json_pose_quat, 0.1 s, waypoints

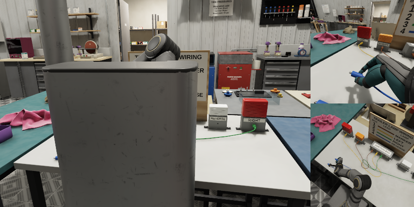R 328 371 66, -5 64 -76, 100 7 -1, 4, tips 13 28 104, 13 52 105, 5 37 57. Base. Camera -454 -106 463, 94 19 -29, 19 -98 -3
{"arm": {"position": [0.328, 0.371, 0.066], "rotation": [0.253, -0.643, -0.685, -0.231], "gripper": 0.004, "thumb": [0.013, 0.028, 0.104], "index": [0.013, 0.052, 0.105], "middle": [0.005, 0.037, 0.057]}, "base": [0.000, 0.000, 0.000]}

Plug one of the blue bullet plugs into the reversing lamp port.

{"arm": {"position": [0.402, 0.253, 0.076], "rotation": [0.227, -0.745, -0.573, -0.256], "gripper": 0.000, "thumb": [0.014, 0.038, 0.101], "index": [0.014, 0.043, 0.102], "middle": [0.005, 0.037, 0.056]}}
